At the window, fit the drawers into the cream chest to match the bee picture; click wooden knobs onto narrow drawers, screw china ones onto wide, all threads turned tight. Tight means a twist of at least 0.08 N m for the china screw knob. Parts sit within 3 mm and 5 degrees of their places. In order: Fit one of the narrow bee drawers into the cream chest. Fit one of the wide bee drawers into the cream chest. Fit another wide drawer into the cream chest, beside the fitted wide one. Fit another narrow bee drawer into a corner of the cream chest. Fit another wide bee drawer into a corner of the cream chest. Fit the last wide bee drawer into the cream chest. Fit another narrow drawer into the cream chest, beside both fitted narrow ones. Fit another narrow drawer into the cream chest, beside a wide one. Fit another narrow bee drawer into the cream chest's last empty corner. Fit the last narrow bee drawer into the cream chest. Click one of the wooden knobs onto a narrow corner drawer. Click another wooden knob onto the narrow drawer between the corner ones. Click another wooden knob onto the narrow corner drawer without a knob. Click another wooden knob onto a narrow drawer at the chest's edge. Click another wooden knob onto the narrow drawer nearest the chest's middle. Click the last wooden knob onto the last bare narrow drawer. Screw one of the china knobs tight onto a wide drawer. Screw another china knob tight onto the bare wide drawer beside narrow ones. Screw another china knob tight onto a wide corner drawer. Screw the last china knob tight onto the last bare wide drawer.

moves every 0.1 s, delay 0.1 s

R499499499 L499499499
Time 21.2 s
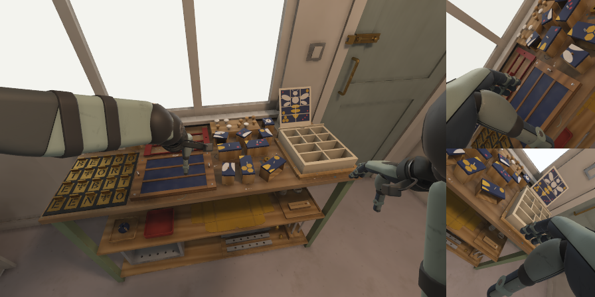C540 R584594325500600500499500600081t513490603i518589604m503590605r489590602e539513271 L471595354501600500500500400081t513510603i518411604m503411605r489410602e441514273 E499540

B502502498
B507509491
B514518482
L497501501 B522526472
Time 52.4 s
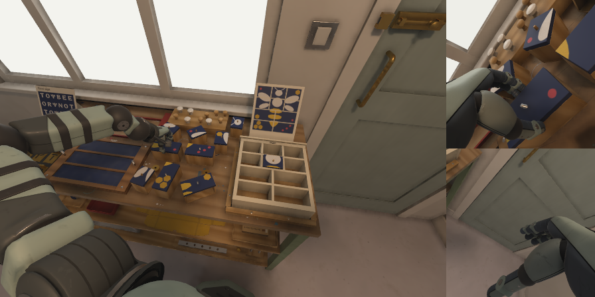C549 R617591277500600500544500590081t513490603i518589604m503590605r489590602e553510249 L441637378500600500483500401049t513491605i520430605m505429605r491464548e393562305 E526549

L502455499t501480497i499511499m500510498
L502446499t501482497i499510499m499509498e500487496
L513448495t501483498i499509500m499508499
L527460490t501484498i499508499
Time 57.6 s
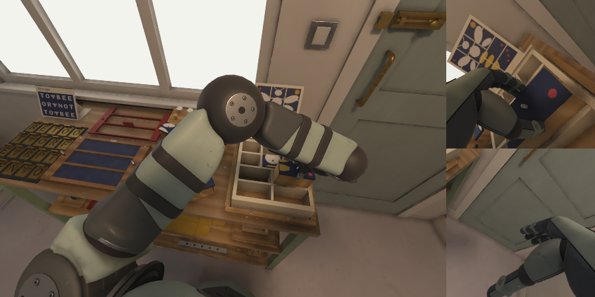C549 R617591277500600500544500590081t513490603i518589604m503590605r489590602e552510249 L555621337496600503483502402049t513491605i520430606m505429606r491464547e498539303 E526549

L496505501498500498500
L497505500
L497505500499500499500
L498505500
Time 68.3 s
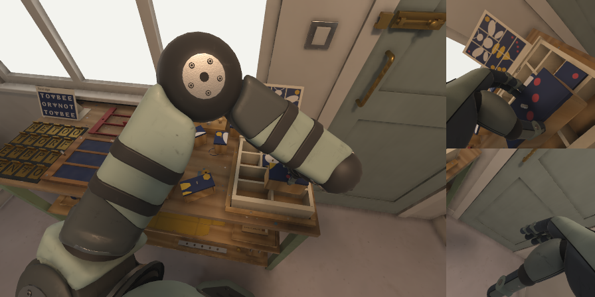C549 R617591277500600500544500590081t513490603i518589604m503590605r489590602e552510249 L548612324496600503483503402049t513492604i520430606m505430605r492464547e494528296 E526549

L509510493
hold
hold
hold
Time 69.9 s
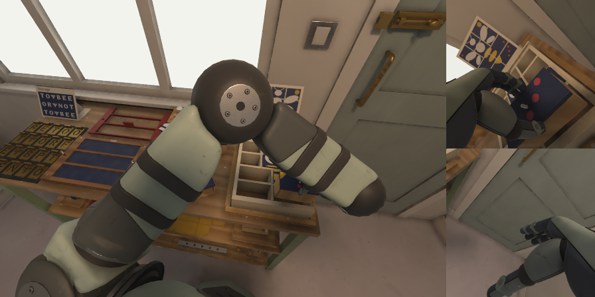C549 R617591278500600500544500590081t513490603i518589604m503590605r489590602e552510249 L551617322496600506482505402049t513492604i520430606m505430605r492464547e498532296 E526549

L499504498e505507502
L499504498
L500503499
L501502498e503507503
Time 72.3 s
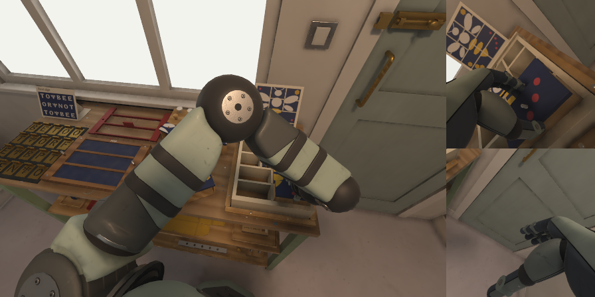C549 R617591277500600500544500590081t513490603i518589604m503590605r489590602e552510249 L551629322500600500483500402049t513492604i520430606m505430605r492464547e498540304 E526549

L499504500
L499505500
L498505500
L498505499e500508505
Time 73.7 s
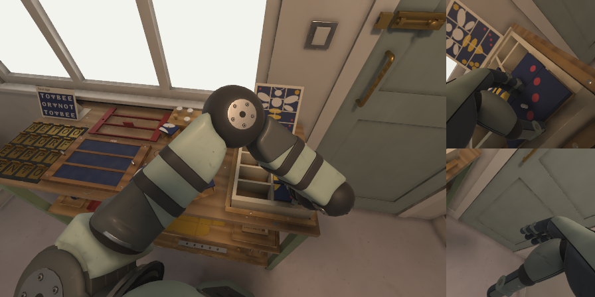C549 R617591277500600500544500590081t513490603i518589604m503590605r489590602e552510249 L551634322500600500483500402050t513492604i520429605m505429606r492464547e499544305 E526549

hold
Lt500501500i500499500m500499500
Lt500502500i500497500m500498500r500501502
Lt500505500i500494500m500495500r500501504
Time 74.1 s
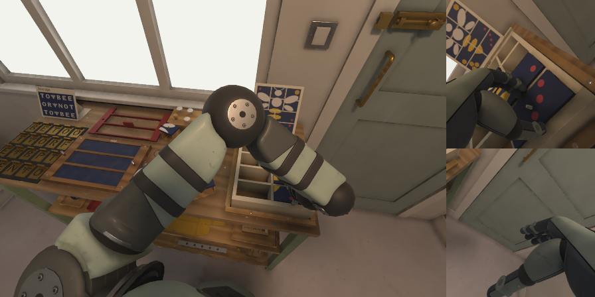C549 R617591277500600500544500590081t513490603i518589604m503590605r489590602e552510249 L551634322500600500483500402053t513494604i520427605m506428606r492464548e499544305 E526549

Li500496500r500501504
Lt499503500r500501505
Lr500501504
L498499500
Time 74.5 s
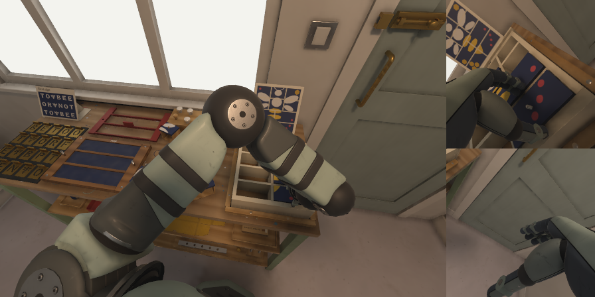C549 R617591277500600500544500590081t513490603i518589604m503590605r489590602e552510249 L551634322500600500483500402061t513498604i520424605m505424606r492466553e499544305 E526549

L498498500r500500502
L496489501
L494476504500499500500
L483476514500497500500
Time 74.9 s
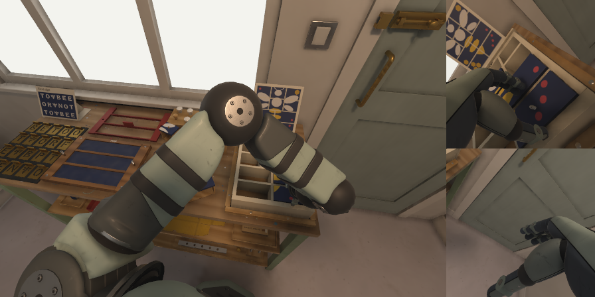C549 R617591277500600500544500590081t513490603i518589604m503590605r489590602e552510249 L550631323500600500483500402062t512498604i520424605m505424606r492466555e498543305 E526549

L468487527500494500500
L459498536500492500500
L456501539500491500500
L457501538500491500500e468502521
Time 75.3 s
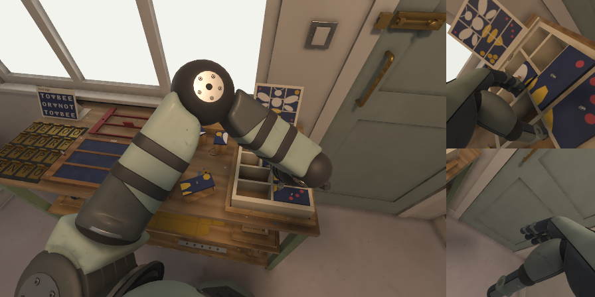C549 R617591278500600500544500590081t513490603i518589604m503590605r489590602e552510249 L538626335501600500492500400062t512498604i520424605m505424606r492466555e488538311 E526549

L457500536500490500500e467503520
L458500536500489500500
L457500536500488500500
L458500537501488500500
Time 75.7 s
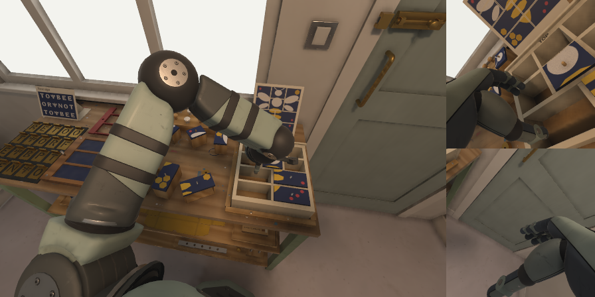C549 R617591277500600500544500590081t513490603i518589604m503590605r489590602e552510249 L519627352501600500509500400062t512498604i520424605m505424606r492466555e471538320 E526549

L458500537501488500500
L458500537500488500500
L458500536500488500500
L458500536500489501500e477510509
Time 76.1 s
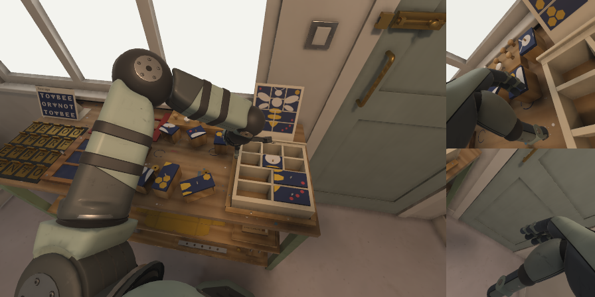C549 R617591277500600500544500590081t513490603i518589604m503590605r489590602e552510249 L504627366501600500524500403062t512498604i520424605m505424606r492466555e463539323 E526549

L458500536500489501500
L458501536501489500500
L459500537501490500500
L458500536501491500500
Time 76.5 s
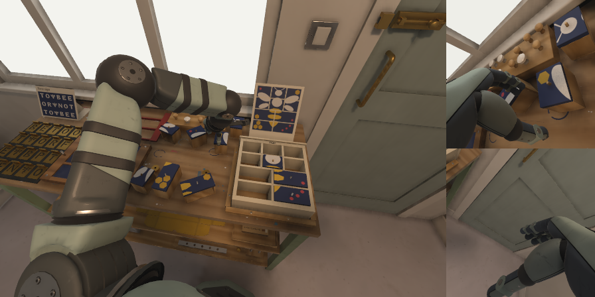C549 R617591277500600500544500590081t513490603i518589604m503590605r489590602e552510249 L487627381501600500539500408062t512498604i520424605m505424606r492466555e454542326 E526549

L459500535500492500500
L464500531500494500500
L472499525501496500500
L483499515501498500500
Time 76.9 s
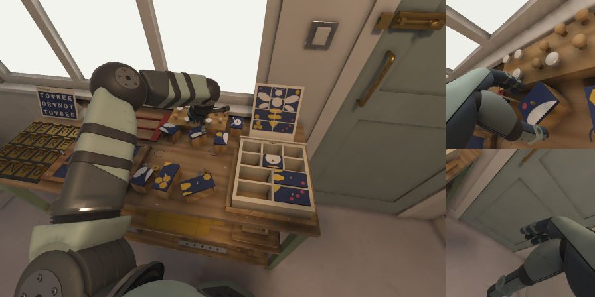C549 R617591277500600500544500590081t513490603i518589604m503590605r489590602e553510249 L472628396501600500548499412062t512498604i520424605m505424606r492466555e449546327 E526549

L492499505
hold
hold
hold
hold
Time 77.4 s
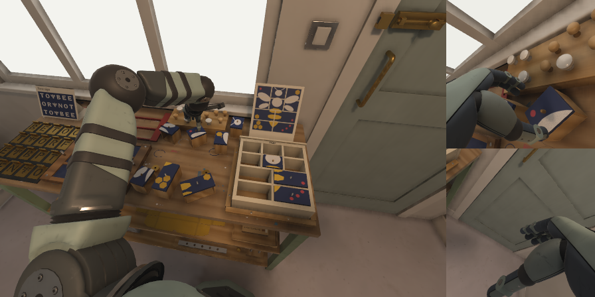C549 R617591277500600500544500590081t513490603i518589604m503590605r489590602e552510249 L468628399501600500549500413062t512498604i520424605m505424606r492466555e448547328 E526549

L501499498
L502499498
hold
hold
hold
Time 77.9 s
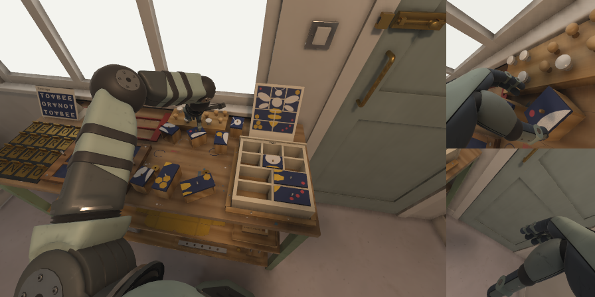C549 R617591277500600500544500590081t513490603i518589604m503590605r489590602e552510249 L469628399501600500549500413062t512498604i520424605m505424606r492466555e448547328 E526549

L499511498500499500500
L499523498500499501500
L499527498
L499521499
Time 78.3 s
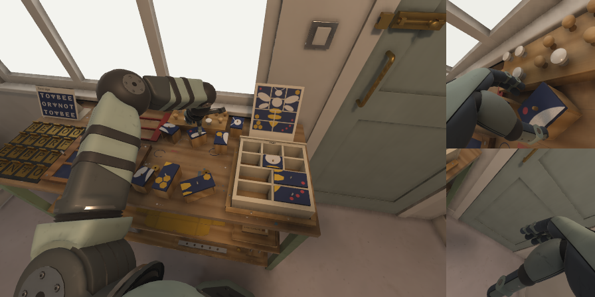C549 R617591277500600500544500590081t513490603i518589604m503590605r489590602e552510249 L469635398500600500550500413062t512498604i520424605m505424606r492466555e450551329 E526549

L499512499
hold
hold
hold
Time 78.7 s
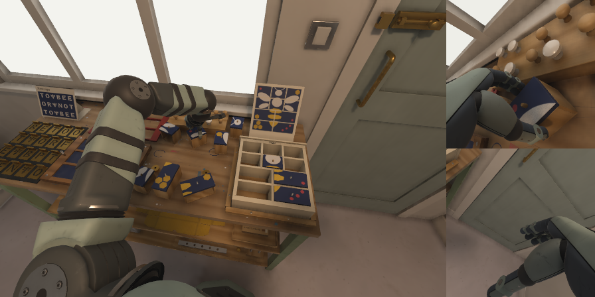C549 R617591277500600500544500590081t513490603i518589604m503590605r489590602e552510249 L469638398500600500550500413062t512498604i520424605m505424606r492466555e450553330 E526549

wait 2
Lt500496500i500503500m500503500
Lt500495500i500504500m500505500
Lt500495500i500504500
Lt500495500i500504500m500505500
Lt500496500i500504500m500504500
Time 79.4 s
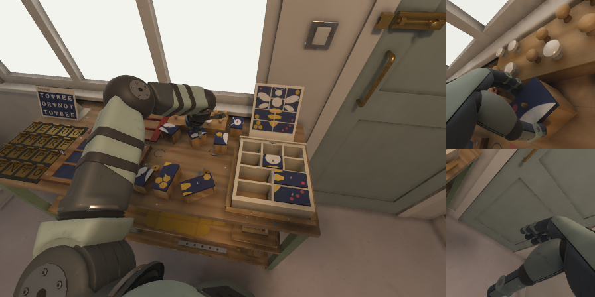C549 R617591277500600500544500590081t513490603i518589604m503590605r489590602e552510249 L469638398500600500550500413054t513494604i520427605m505427606r492466555e450553330 E526549

Lt500493500m500504499
Lt501478497i499510499m500510497r500500498
Lt503464491i499516498m499516495
L500492499t503466492m499516496r500500497
L500479499t502469493i499516498
L500463499t502475495i499513499m500513498r500500498
